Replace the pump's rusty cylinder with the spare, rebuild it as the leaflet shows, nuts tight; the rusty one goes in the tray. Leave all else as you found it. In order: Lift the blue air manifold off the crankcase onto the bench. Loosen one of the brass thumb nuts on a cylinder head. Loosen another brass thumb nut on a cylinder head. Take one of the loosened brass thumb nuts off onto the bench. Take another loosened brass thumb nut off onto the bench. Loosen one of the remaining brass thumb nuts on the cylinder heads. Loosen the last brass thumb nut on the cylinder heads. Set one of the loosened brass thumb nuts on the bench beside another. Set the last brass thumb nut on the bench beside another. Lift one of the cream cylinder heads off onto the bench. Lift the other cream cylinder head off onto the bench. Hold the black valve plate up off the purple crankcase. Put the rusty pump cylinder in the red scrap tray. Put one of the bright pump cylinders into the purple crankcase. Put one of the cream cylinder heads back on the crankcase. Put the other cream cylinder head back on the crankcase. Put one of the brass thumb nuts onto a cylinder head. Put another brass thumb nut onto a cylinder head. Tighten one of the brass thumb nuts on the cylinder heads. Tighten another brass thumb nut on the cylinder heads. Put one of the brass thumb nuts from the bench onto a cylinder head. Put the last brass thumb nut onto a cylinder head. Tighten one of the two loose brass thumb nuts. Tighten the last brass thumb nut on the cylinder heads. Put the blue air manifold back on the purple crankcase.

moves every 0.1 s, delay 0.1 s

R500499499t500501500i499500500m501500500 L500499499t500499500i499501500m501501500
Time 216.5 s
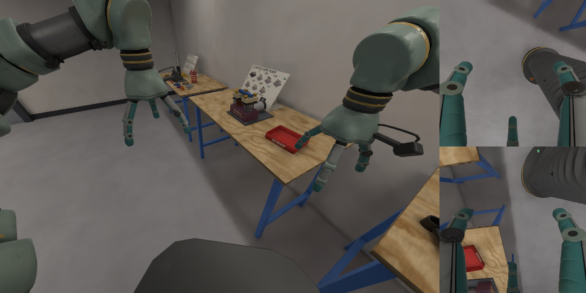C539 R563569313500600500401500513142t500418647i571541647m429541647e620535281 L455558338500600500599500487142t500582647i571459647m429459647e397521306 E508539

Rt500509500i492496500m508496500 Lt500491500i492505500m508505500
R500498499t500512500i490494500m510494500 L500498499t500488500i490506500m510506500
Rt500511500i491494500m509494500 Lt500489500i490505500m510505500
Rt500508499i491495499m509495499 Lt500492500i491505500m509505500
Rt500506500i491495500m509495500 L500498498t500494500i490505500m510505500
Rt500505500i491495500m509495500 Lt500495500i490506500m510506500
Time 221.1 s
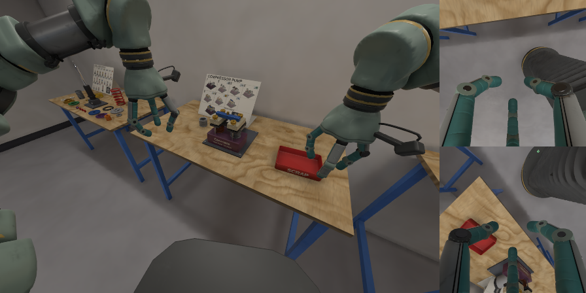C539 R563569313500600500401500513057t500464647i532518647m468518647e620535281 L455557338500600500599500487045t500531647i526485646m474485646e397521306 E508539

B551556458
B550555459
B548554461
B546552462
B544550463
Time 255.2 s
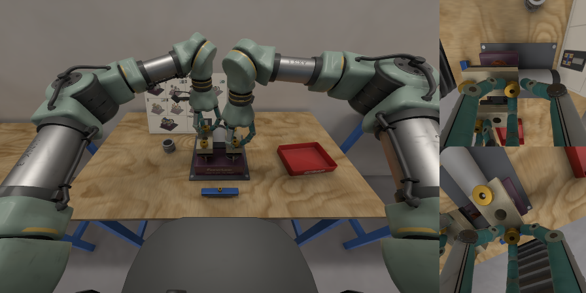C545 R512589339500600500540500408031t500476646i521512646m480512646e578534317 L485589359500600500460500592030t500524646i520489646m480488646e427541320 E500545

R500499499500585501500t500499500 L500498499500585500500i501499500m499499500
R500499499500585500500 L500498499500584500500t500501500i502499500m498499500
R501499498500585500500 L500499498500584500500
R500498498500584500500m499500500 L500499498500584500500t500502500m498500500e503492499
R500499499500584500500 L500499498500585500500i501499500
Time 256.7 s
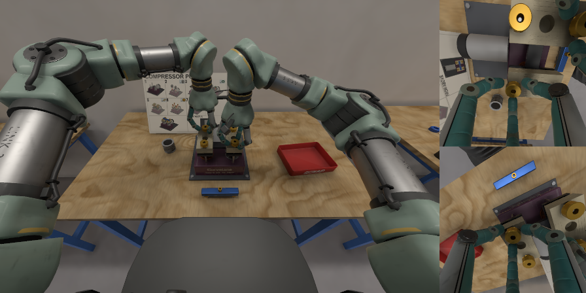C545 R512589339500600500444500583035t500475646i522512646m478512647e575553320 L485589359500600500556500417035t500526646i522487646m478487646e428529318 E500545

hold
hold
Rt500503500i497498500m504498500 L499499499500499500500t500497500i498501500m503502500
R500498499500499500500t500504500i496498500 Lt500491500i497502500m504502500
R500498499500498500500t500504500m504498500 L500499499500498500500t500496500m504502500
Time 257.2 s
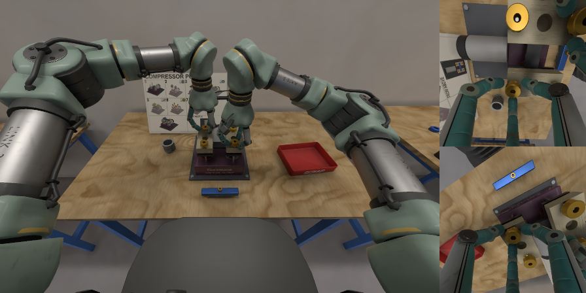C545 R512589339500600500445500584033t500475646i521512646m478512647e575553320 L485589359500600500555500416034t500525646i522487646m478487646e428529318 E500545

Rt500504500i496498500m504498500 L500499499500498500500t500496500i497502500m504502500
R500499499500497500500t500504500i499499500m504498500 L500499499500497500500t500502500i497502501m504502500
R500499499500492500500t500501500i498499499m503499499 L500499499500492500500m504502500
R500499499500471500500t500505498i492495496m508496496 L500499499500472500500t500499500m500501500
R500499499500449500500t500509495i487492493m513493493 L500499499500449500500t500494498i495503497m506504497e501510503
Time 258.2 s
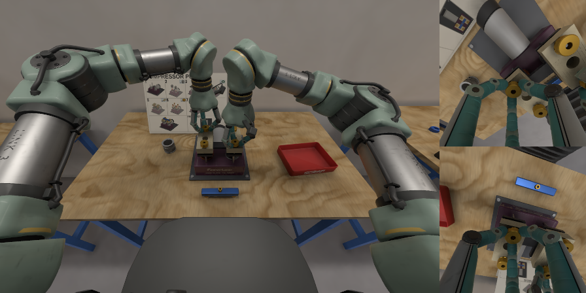C546 R512590339500600500401500514022t500481646i516511646m484508646e577547319 L485589359500600500599500486022t500520646i516491646m484489646e427532318 E500545

R501498498500416499500t500514493i483487489m519492489 L501498499500415500500t500487494i484508491m517513490
R501498498500415499500 L500498499500415500500t500486493i482509490m518515488e502515504
R501498498500415500500 L501498499500415500500
R501498498500415500500 L501498499501415500500
R501498499500416500500e500487497 L501498499501415500500
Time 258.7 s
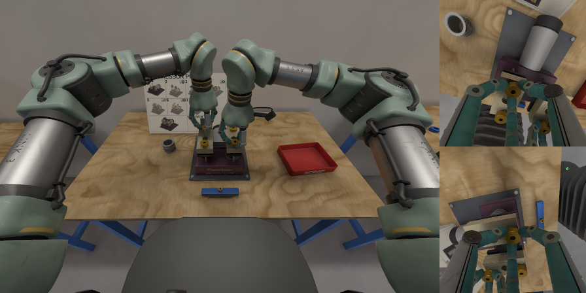C545 R512590339500600501444501417021t500481646i516511645m484508646e578539318 L485589359500600500556500583021t500519646i515491646m484489646e427537319 E500545

R502497499500416499500i484486490m519493490 L501497499501416500500
R502497499500416499500 L501497499500416500500
R502496499500415499500 L501496500500415500500
R502495499500415500500 L501495500500415500500e507514504
R502494499500415500500 L501494500500415500500e507516504
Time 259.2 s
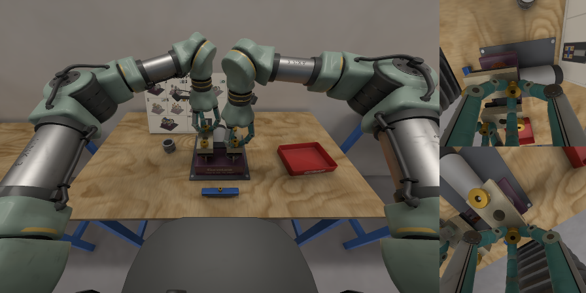C545 R512589339500600500549500413021t500481646i516510646m484508646e578533317 L485589359500600500451500587021t500519646i515491646m484489646e427541320 E500545

R501493499500420500500 L501493500501419500500
R501495499500440500500 L500495500500440500500
L500497499500464500500i483508490
hold
Rt500512494i485489491m514494493
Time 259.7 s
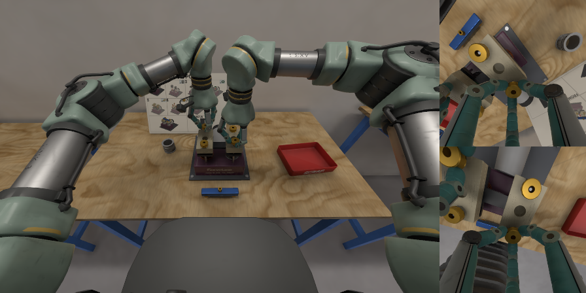C545 R512588339500600500599500487021t500481646i517509646m485509645e578528315 L485588359500600500401500513021t500519646i515491645m484490646e428546321 E500545

R500499499501498500500t500509496i488490493m511496495
hold
Lt500485493i484508492
Lt500488495i488505495m515512491
Lt500490495i490504495m513511492
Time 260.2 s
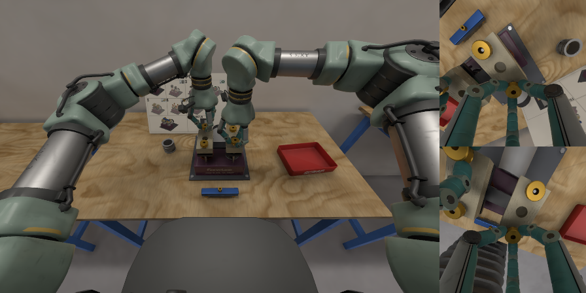C545 R512588339500600501600500492022t500480646i518509646m485509645e578528315 L485588359500600500400500508021t500519646i514491645m484490646e428546321 E500545

R501497499500501500500 L499497499
R503490497500503500500 L497490496500502500500
R509482493500506500500 L494483491500505500500
R521482484500515500500t500511495i486491492m511494494 L485482478500512500500
R534488473500524500500 L475487464500521500500
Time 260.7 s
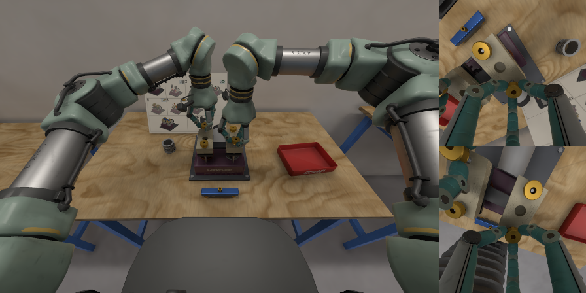C546 R512586339500600501599500489022t500480646i518509646m485509645e579527314 L484586358500600500400500510021t500520646i514490645m483490646e428545321 E500545

R547496463500535500500t500512495i485491492m512493494 L463492449500530500500t500488495i490505495m515511491
R554504458500543500500t500514494i483489490m514493493 L456497439500537500500t500487494i488507494m517512490
R553522459500549500500t500515493i481488489m516492492 L452502434500541500500t500485493i486508492m519513488
R546540465499551500500m516492491e550542484 L452510435500543500500i485508492m520513488
R536560472499552500500e539553490 L458526442499544501500
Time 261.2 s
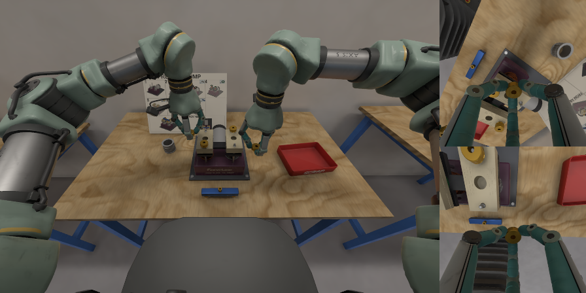C545 R529585327500600501586500449021t500481646i518509646m485509645e596528307 L472583341500600501411500545021t500520646i514491645m483490646e409543315 E500545

R529572478499553500500e531562493 L464544452499544501500
R524579482500553500500e524563493 L471562461499544501500
R521579483500551500500 L476572467499544500500
R518571485500544500500 L479577470499544500500
R515561487500535500500 L481576472499543500500
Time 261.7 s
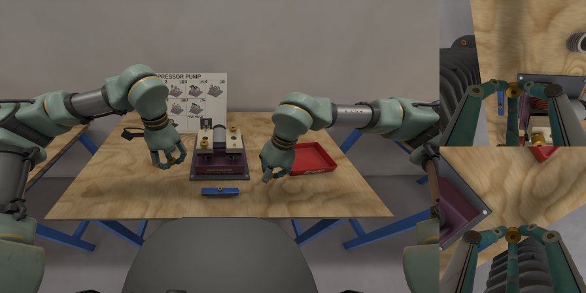C545 R541612318500600500534500406021t500481646i518509646m485509645e609550304 L458600323500600501450499587021t500520646i514491645m484490646e391553307 E500545

R510548491501524500500 L484569475500537500500
R506537494501514500500 L487559480500530500500
R502524497m515491492 L491547487500520500500
L495536492500512500500
L497523496t499484493i486508493
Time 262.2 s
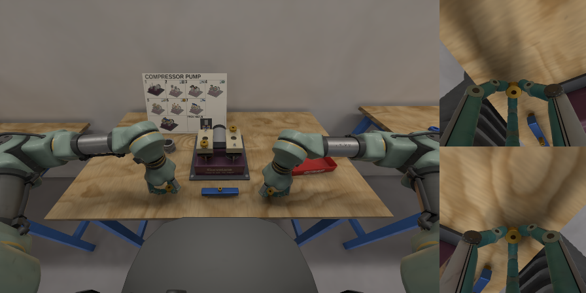C545 R545631315500600500501500400021t500481646i518509646m485509645e613565301 L452626315500600500495500600021t500520646i514491645m484490646e384567300 E500545

hold
hold
hold
hold
hold
hold
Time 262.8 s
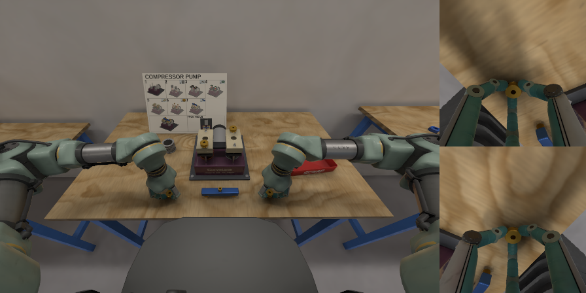C545 R545632315500600501501501400021t500481646i518509646m485508645e613566301 L452632315500600500500500600021t500519646i515491646m484490646e383570299 E500545

hold
hold
L501499500
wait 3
Rt501511495i485490492m511494495 L500498499t499488494i489506494m515511491
R500498499t500504498i495497497m504498498 Lt500496498i496502498m505504497
Rt500499500i501500500m499500500 Lt500501500i501500500m499500500
R500496499t500498500i502501500m498501500 L500496499t500502500i502499500m498499500
R500487499t500497500i503501500m498502500 L500486499t500503500i503498500m498499500
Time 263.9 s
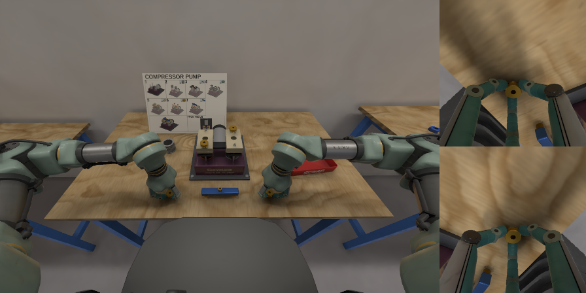C545 R545632315500600501501501400025t500479646i519510646m484509646e613565301 L452632315500600500500500600024t500521646i516490646m482489646e383570299 E500545

R500475499500501500500t500496500i503502500m497502500 L500475499t500504500i503498500m497498500
R499463500500503500500t500491500i507504500m491505500 L501462500500503500500t500509500i509495500m492496500
R497454503500507500500i506504500 L503454501500508500500
R494448507500515500500m493504500 L508448505500518500500
R490444513500523500500 L513443509500528500500i504499501
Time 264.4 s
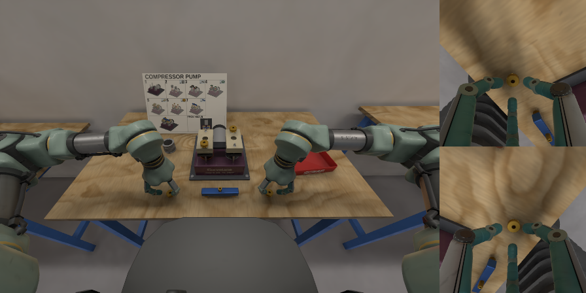C545 R544621316500600501497501400042t500470646i526514646m476514646e613560301 L452621315500600500504500600042t500530646i524485646m475485646e383564300 E500545

R486437518500532501500m498501501 L518436513500539500500
R482431522500539501500 L522429515500546500500
R479428525500543501500 L526427517500551500500
R477430528499544500500 L530430519500553500500
R471443535499545500500 L538445525500555500500
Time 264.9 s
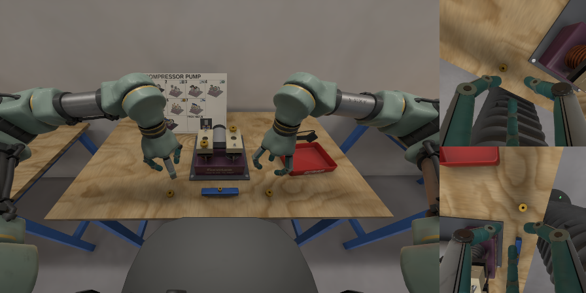C545 R538597324500600501454501411046t500469646i527515646m473515647e607548305 L459596321500600500554500584046t500531646i527485647m474484647e390546305 E500545

R466458543500545500500 L546461532500555500500
R459476552500546500500 L553479538500553500500
R455489559500546500500 L555491540500550500500
R453497561500544500500 L548498535500541500500
R455501558501541500500 L538500528501532500500
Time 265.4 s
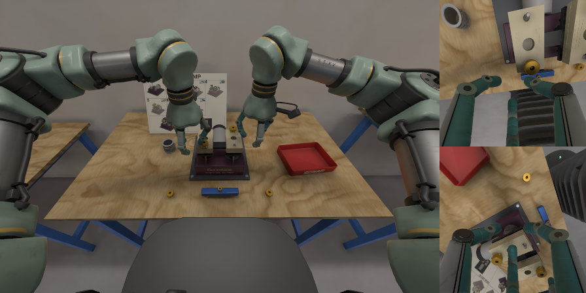C545 R524584342500600499412500453046t500469646i527515646m473515647e590539314 L477585334500600499595500530046t500531646i527485647m474484647e408531312 E500545

R462501549502534500500 L523500516501520500500
R471501537502527500500 L512499507
R482500522501517500500
R491500511
hold
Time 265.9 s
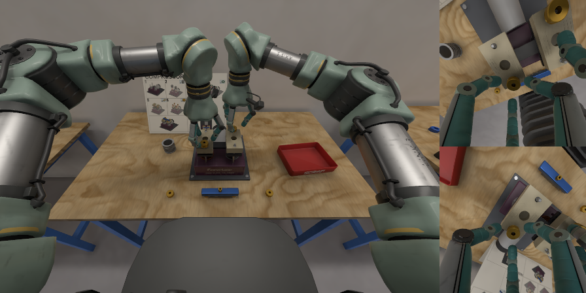C545 R512585358500600500400500491046t500469646i527515646m473515647e570539320 L485585339500600500600500508046t500531646i527485647m474484647e419529315 E500545

hold
hold
hold
R499506499501500501500t500503501i497499501m504498500 L500507499t500497500i496502500m503502500
R499513499t500511501i490495501m511494500 L500514498t500489500i489506500m510506500
R500516499t500511500i490495500m511494499 L500517498i489506500m510506500
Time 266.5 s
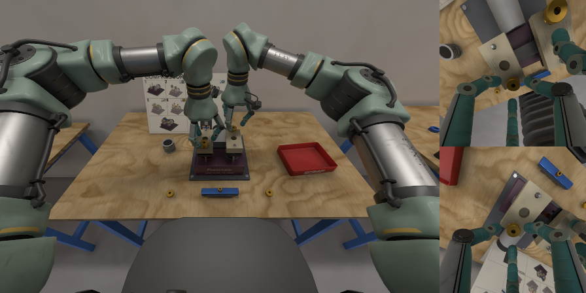C545 R512585359500600500400500493045t500470646i526515646m473515647e569540320 L485585339500600500600500508045t500530646i526485647m474484646e419529316 E500545

R500513499t500504499i497499499m503499499 L500513499i496502500m507504500
R500507498500499500500t500506498i492495497m508496497 Lt500496498i493504497m506504497
R500502498500498500500t500511495i486492493m514492493 L500503499500498499500t500492497i488507494m512507494
R500500498500496500500t500516493i479488489m521488489 L500501499500497499500t500490495i486508492m514509492
R500500499500491500500 L500500499500491500500t500491496i487507493m514508493e500508502
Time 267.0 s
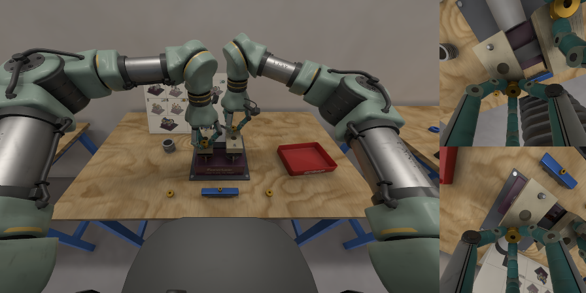C545 R511590359500600501400500492023t500481646i517510646m483509646e569543321 L485590339500600500600500508023t500520645i516491646m482490646e419533316 E500545

R500499499500472500500 L500500499500472500500t500490496i486507493m515509492
R501499499500450499500m520491489 L500499499500450500500t500488495i484508492m517510491
R501499499501432499500 L500499499500432500500t500487494i482509490m519511489
R500499499501423499500 L500499499500423500500
R500499499501420500500 L501499499500420500500
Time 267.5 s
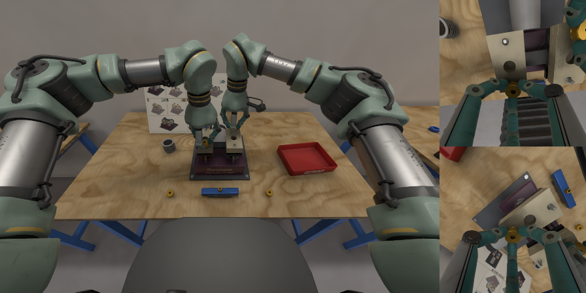C545 R511590359500600500412500453021t500482645i516509646m483508645e570541321 L485590339500600500588500547022t500518645i516492645m483490646e418536317 E500545

R500499499500419500500 L501499499500419500500
R501499499500418500500 L501499500500418500500e504519505
R501499499500418499500 L501499500500418500500
R501499499501418499500 L501499500500418500500
R500499499501418499500e496493499 L501499500500418500500i481508489
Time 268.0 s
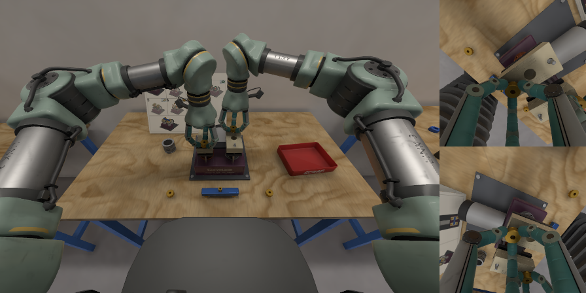C545 R511590359500600500498500400021t500481645i516509646m483508645e570536319 L485590339500600500502500600021t500518645i516492646m483489646e419542319 E500545

R500499499501418500500 L501499500500418500500
R501499499500417500500 L501499500500418500500
R501499499500417500500 L501499500500418500500e507522504
R501499499500418499500 L501499500500418500500
R500499499501419499500m521492489 L501499500500419500500i479508489m517513490
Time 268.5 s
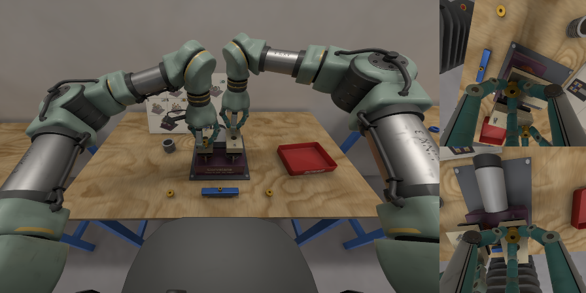C545 R511590359500600500587501451021t500481645i516509646m483508645e569532319 L485590339500600500413500550021t500518645i517491646m484489645e420548320 E500545

R500499499501420499500 L501499500500420500500
R500499499501421500500 L501499501500421500500
R501499499500423500500 L501499501500423500500
R500499499500440500500 L500499501500440500500
R500499499500462500500 L500499501500462500500
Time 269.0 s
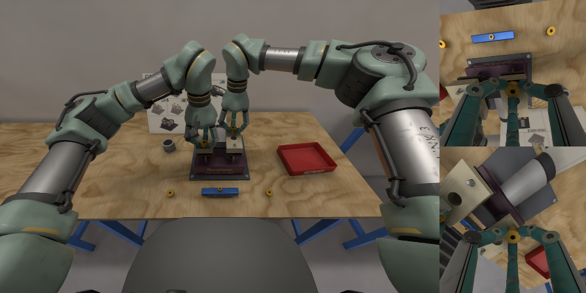C545 R511590359500600501586500551021t500482645i517509646m484509645e569529318 L485590339500600500414500450021t500519645i517491645m484490645e422556321 E500545

hold
hold
hold
Li480507490m517510491
Rt500512494i483492491m517492491 Lt500489495i483506491m515509492
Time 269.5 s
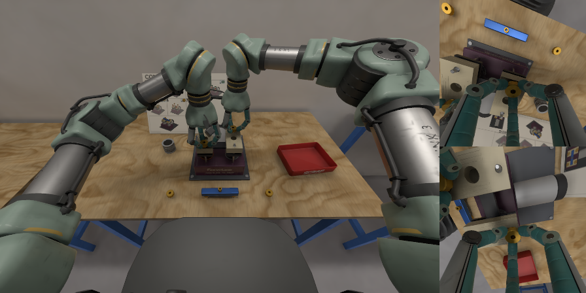C545 R511590359499600501565500576021t500482645i517509646m484509645e569528318 L485590339500600500435500424021t500519645i516492645m483491645e423558321 E500545

R500499499500503500500t500505498i493496497m507497497 L500499500501503500500t500495498i492502497m506504497e498495500
R500499499500507500500t500499500i501500500m499500500 L500499501501507500500t500501500i501500500m499500500e497493499
R500499499500525500500t500498500i501501500m499501500 L500499500501525500500t500502500i502499500m498499500
R500500499500547500500t500497500i502502500m498501500 L499500500500547500500t500503500i502498500m498498500
R500500499500565500500t500497500i502502500m498501500e499510503 L500499500500566500500i502498500m498498500
